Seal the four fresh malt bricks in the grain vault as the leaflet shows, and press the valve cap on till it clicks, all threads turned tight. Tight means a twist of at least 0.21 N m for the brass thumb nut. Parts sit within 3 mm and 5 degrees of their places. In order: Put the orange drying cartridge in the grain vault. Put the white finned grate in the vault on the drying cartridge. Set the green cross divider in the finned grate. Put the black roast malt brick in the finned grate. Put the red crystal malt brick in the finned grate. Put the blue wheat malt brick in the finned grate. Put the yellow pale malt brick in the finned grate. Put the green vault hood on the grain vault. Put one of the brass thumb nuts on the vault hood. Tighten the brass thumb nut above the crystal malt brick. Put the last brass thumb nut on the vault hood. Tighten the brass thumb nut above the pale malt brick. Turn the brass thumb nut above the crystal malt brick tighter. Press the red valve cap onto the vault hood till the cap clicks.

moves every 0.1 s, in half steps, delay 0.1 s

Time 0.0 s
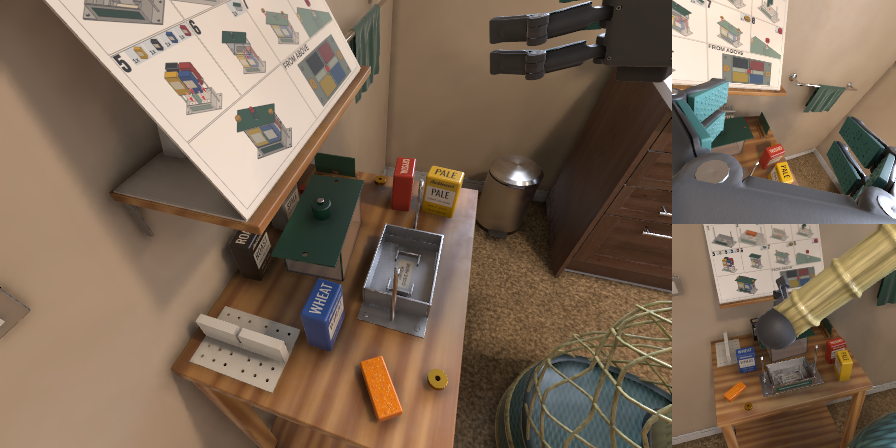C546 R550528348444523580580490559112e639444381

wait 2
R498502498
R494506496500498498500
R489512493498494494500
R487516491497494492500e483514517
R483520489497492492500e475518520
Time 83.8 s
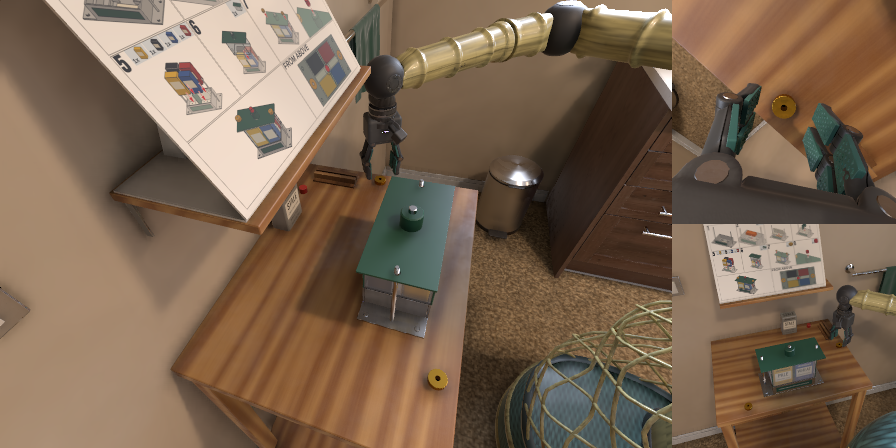C546 R523631427501600500401501484060e635568470

hold
R500510500502500500495
R500522500
R500530500
R500532500
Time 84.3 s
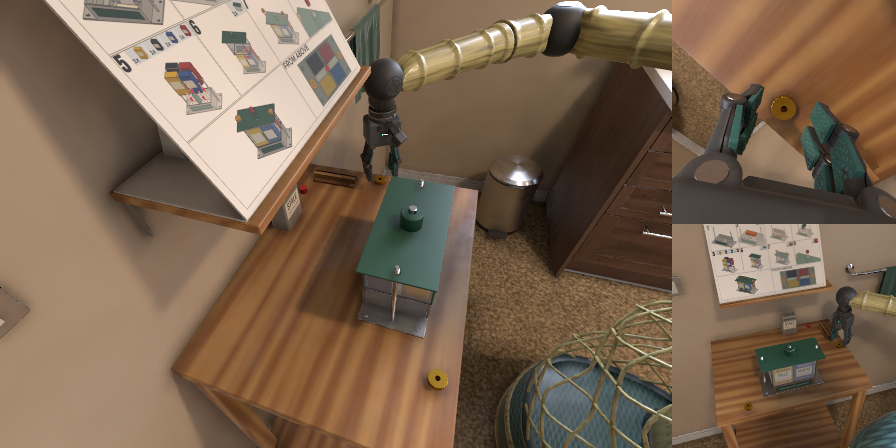C546 R523633427501600501401501484055e634569470

R500528500
R500520498
R500510498
hold
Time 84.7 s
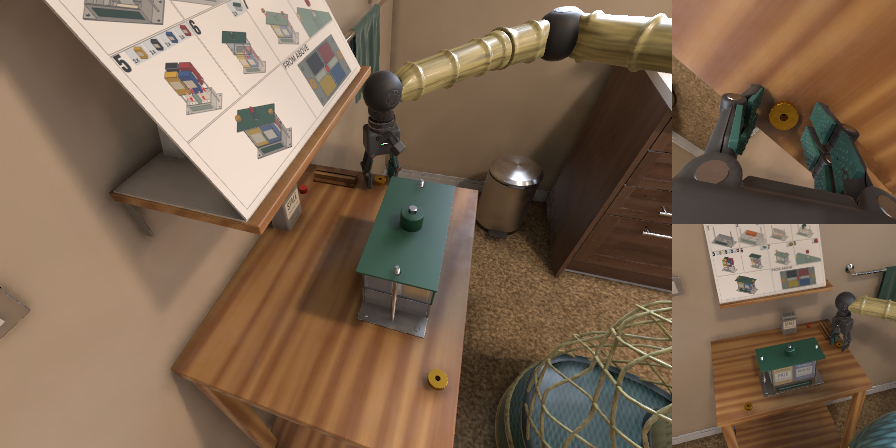C546 R523639427501600501401502484055e634571470

hold
R500498500500500502468
Re504506502
R500500500500500500500
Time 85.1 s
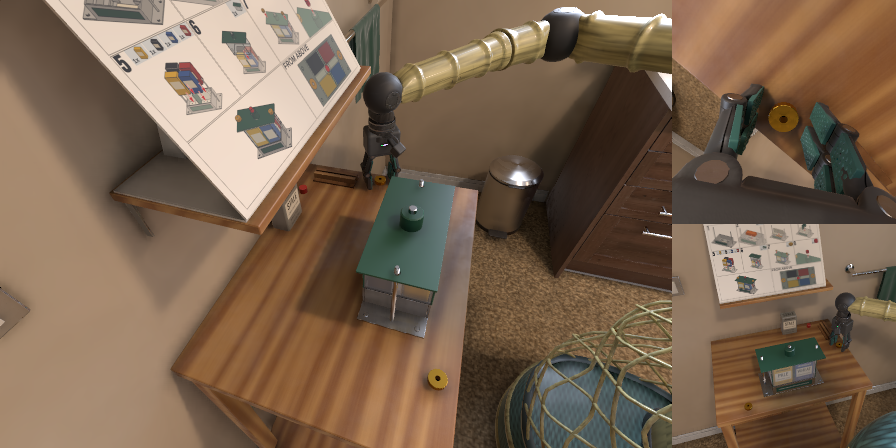C546 R523640427501600501401501484050e634571470

R500500500
hold
hold
R500482498500500500495
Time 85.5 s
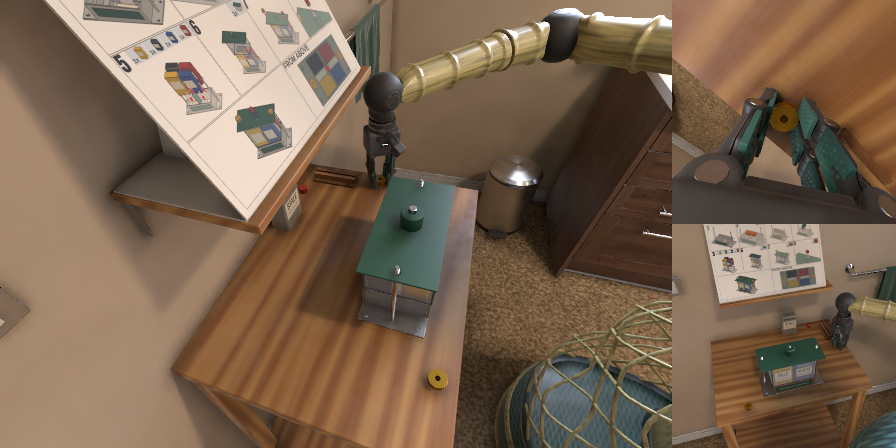C546 R523639427501600501401501484027e635572470

R504464498500496502500
R511448489498486504500
R521444481494476506500
R524444468496464506500e521486513
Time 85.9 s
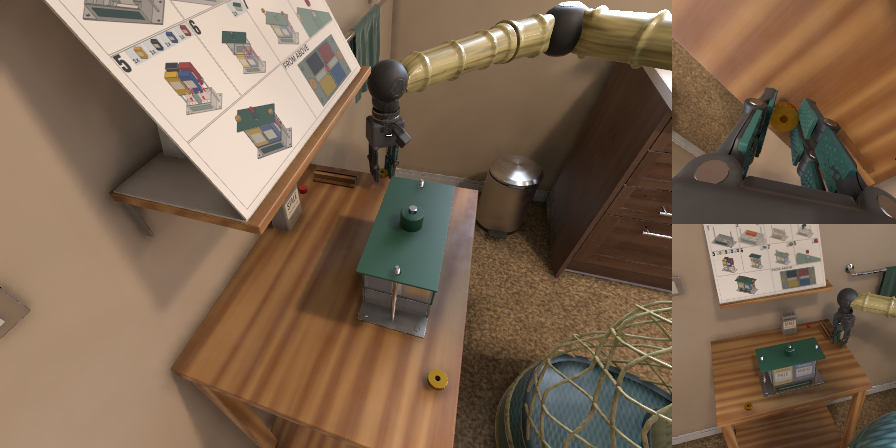C546 R525631426499600500403498477027e636569471

R524450462498458504500
R521454457500456502500
R517454453502454500500
R515454451504454498500
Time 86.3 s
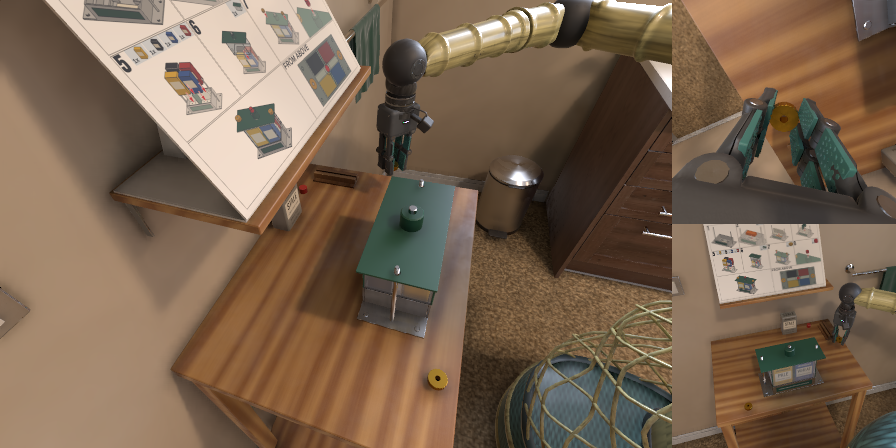C546 R529621418496600498415495448027e639565473

R511456451504456496500
R511458451502456496500e477484487
R509458451502454498500
R509458451502454498500
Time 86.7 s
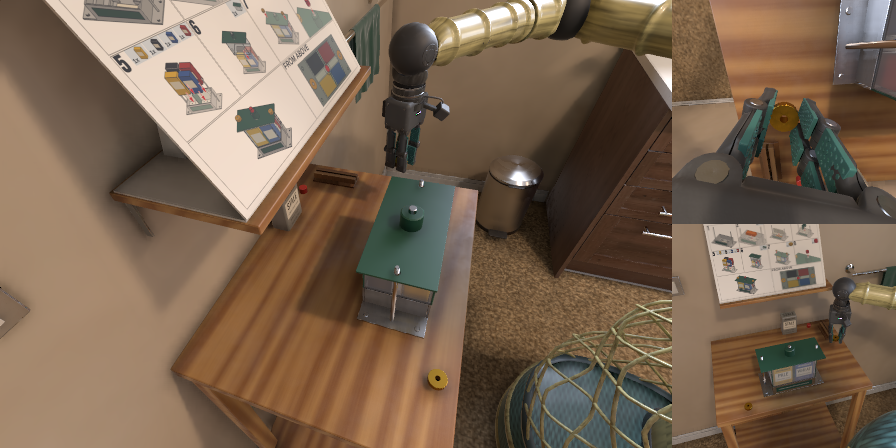C546 R532611407498600499437498422027e636560471

R509458451502456498500
R509460451500456498500
R507460451500456500500e475484484
R507462449500456500500e473488482
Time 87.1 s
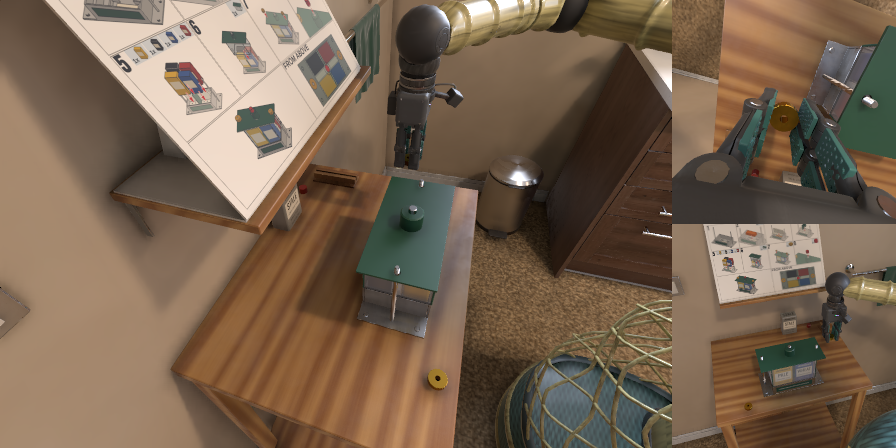C546 R534602397500600499467499406027e631555468

R509466449500456498500
R507470447500454500500
R507480447500456500500
R505490452500460500500
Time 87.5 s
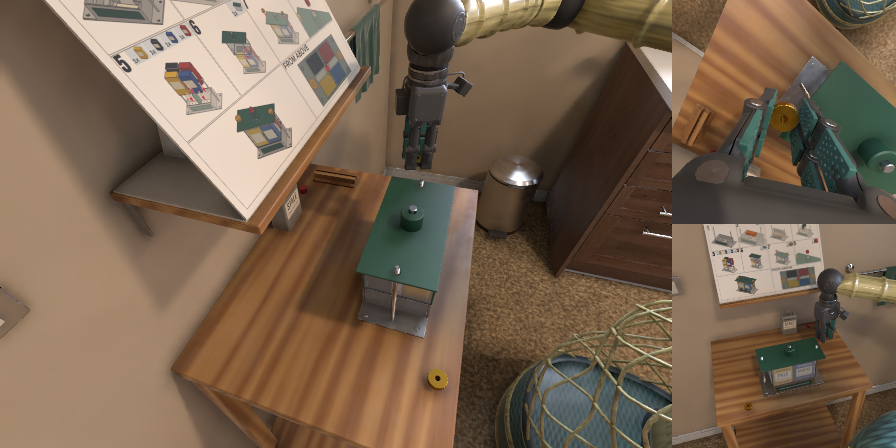C546 R535595385500600499501499400027e626551465

R503498458502464500500
R504502468502472500500e481504485
R502504476500482500500e487512491
R501502488500492500500e494508496
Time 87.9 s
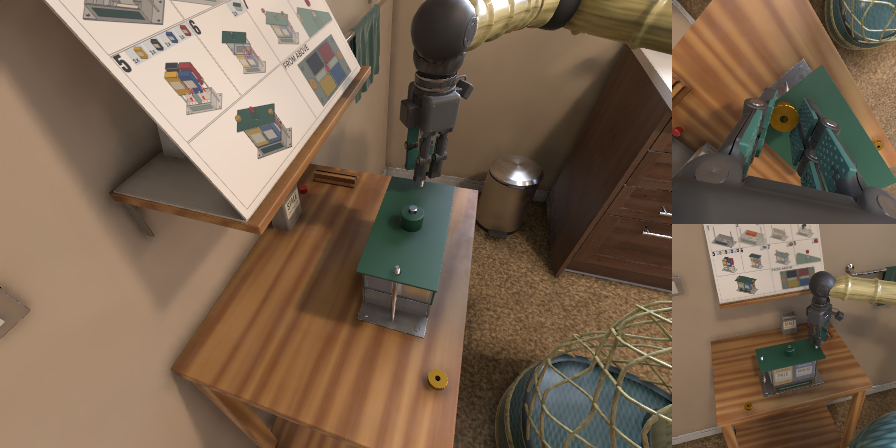C546 R536595377501600501525500403027e621551461

Re500496500
R502502500500500500500
hold
hold
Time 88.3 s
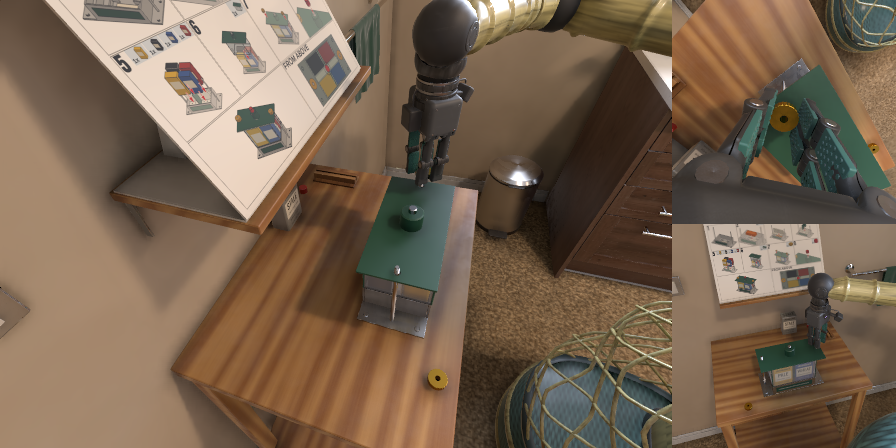C546 R536595376500600500527500404027e620551461

hold
R500502498
R498506500
R498510502
R500510500
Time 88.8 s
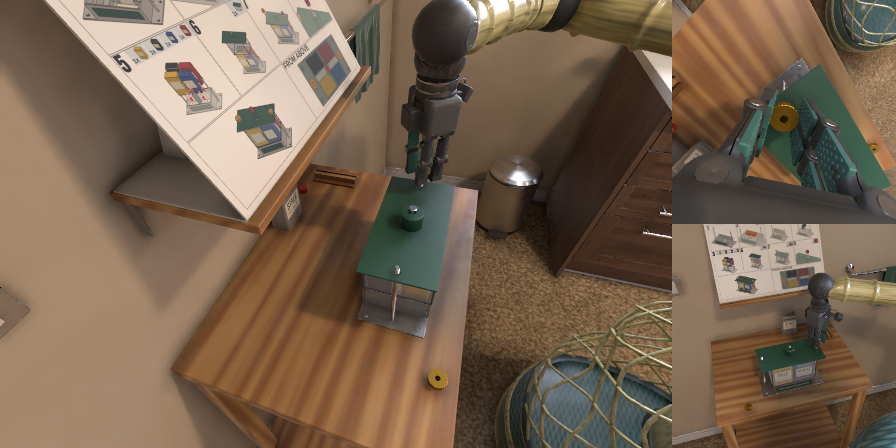C546 R536596376500600500527500404027e620551461

R500510500
R500510500
R500510498
R500512500
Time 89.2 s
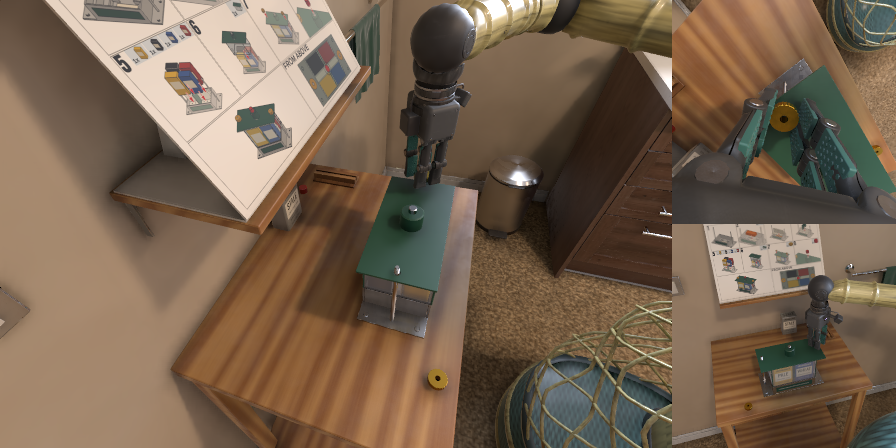C546 R536598376500600500527500404027e620552461

R500512500
hold
R500500500
hold
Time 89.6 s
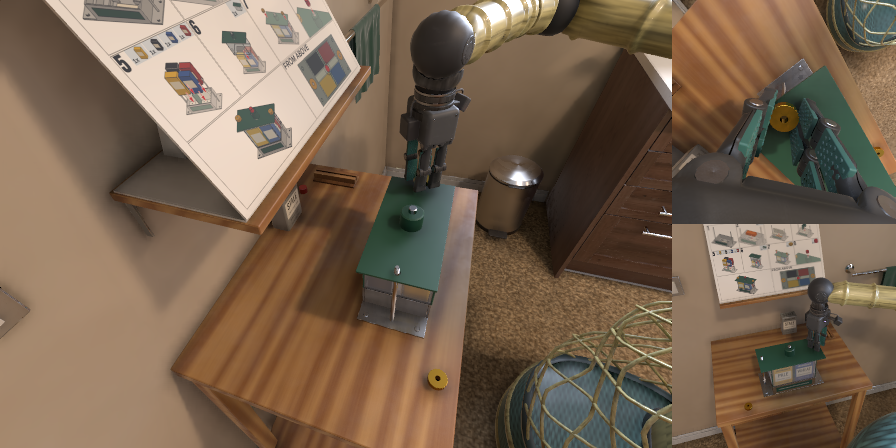C546 R536600376501600500527500404027e620553461

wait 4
R500500500502516500490
R500500500502536500500
R500500500500556500500
R500500500500572500500e500500500
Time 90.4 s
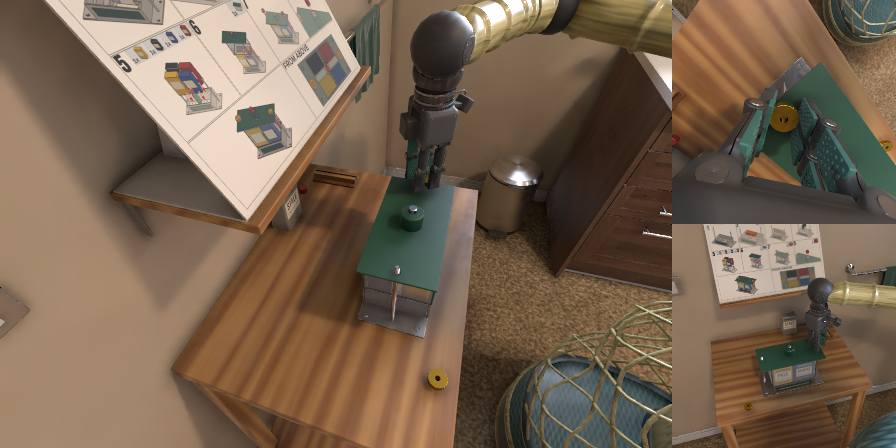C546 R536600376501600501514501401027e620553461

R500500500500588498500
R500500500500598498500
R500500500500602500500e502498502
R500500500500602500500
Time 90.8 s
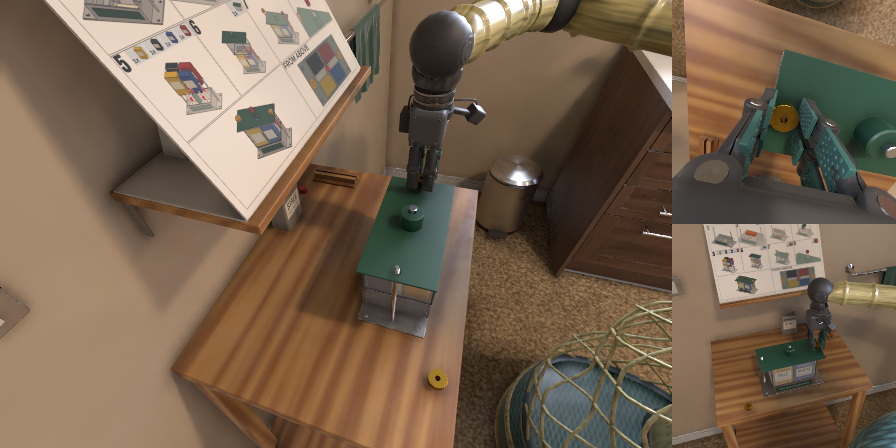C546 R536600376501600500453501412027e620551461

R500500500500602498500
R500500500500602500500e502492500
R500500500500602500500
R500500500500604500500e500500500
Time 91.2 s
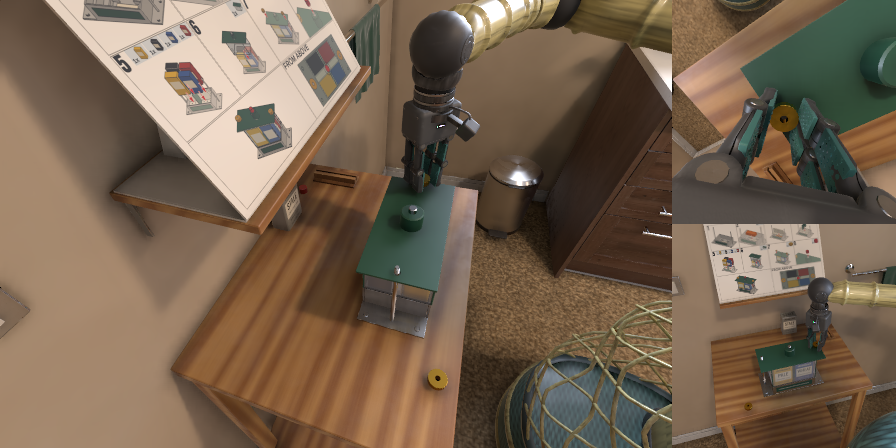C546 R536600376501600500405501470027e621550461

R500500500500604500500
R500500500500602500500
R500500500500602498500e500494500
R500500500500602498500
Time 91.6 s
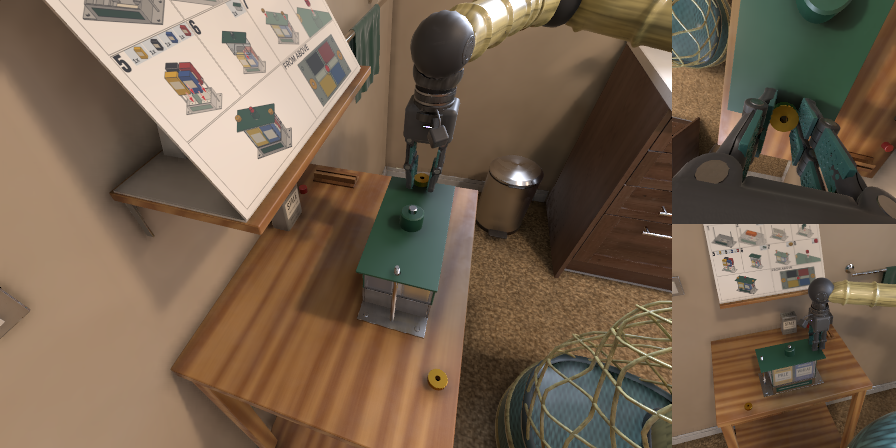C546 R536600376500600500407500537027e621548461

R500500500500604500500
R498500500500604500500e502492500
R498500500500602498500
R498500500500602500500e500496500
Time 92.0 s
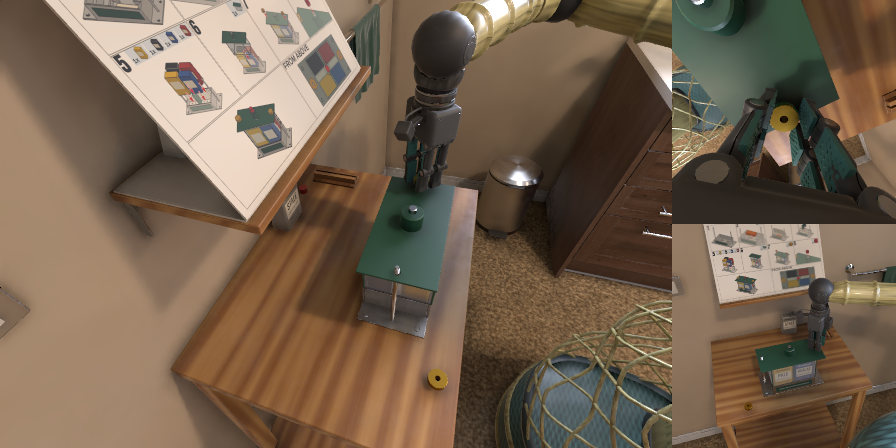C546 R536600376500600500469500595027e621547461

R498500500500602500500
R498500500498602500500
R498500500500604500500e502490500
R498500500500604500500
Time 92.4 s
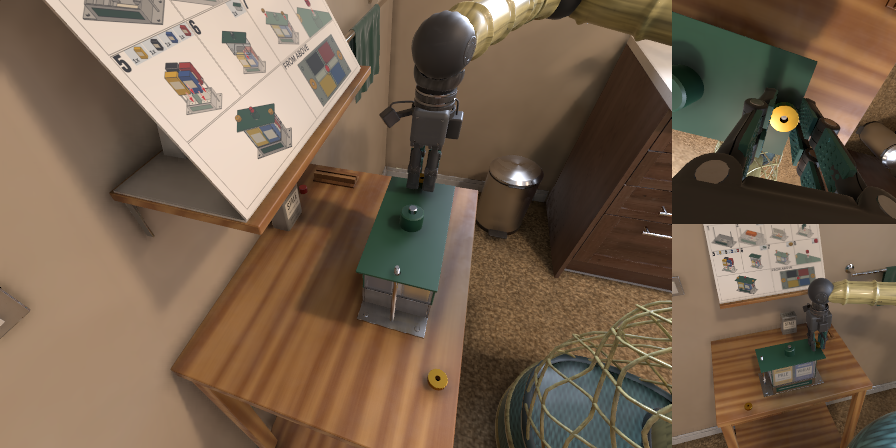C546 R536600376500600500544500590027e621544461

R498500500500602500500e502490500
R498500500500602500500
R498500500500602500500e500494500
R498500500500600500500
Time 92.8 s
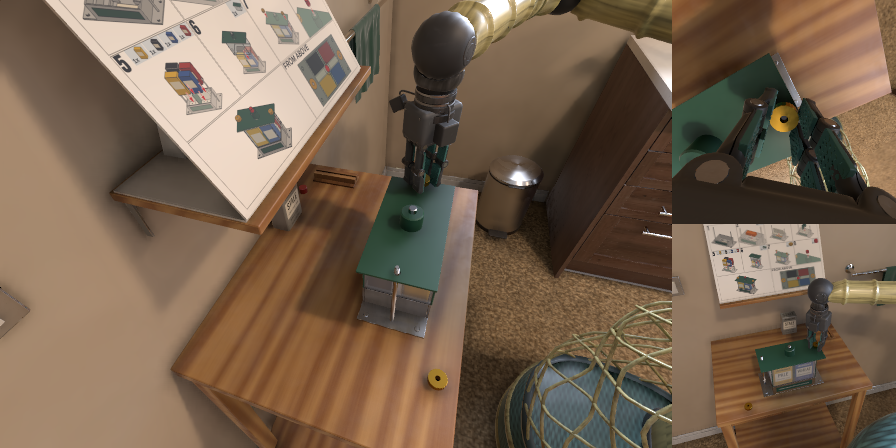C546 R536600376500600501591500542026e621542461

R500500500500582500500
R500500500500560500500
R500500500500532500500
R500500500500510500500
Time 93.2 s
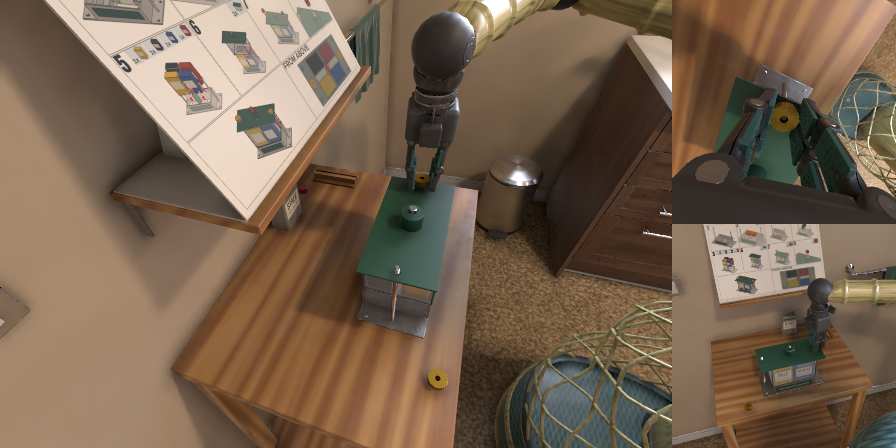C546 R536600376500600501596500473026e621540460

hold
hold
R500500500500496500510e500510502
R500500500500488500500
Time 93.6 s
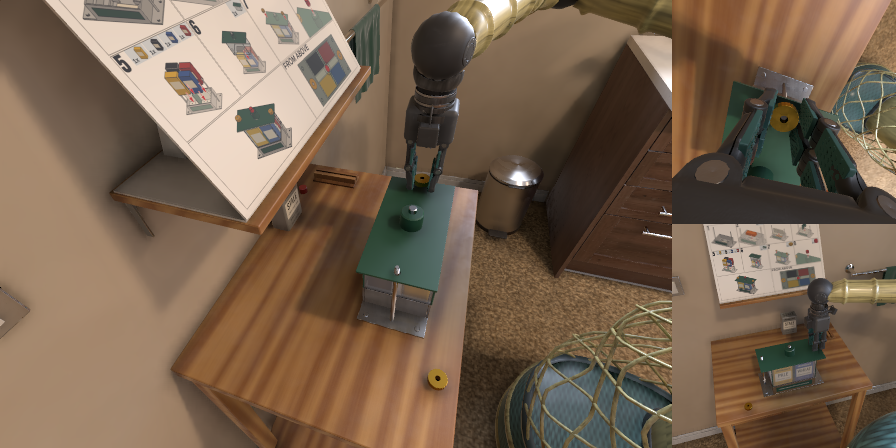C546 R536600376500600501595500469026e621540460

R500500500500466500500
R500500500500442500500
R500500500500420500500e500512502
R500500500500406500500
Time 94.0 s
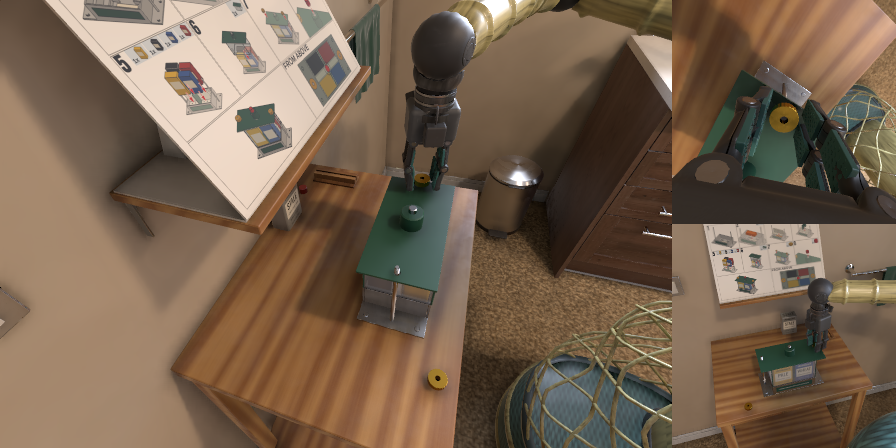C546 R536600376500600501600500493037e621541461

R500500500500400500500
R500498498502398500500e498512500
R500500498502398500500
R500500500500398500500
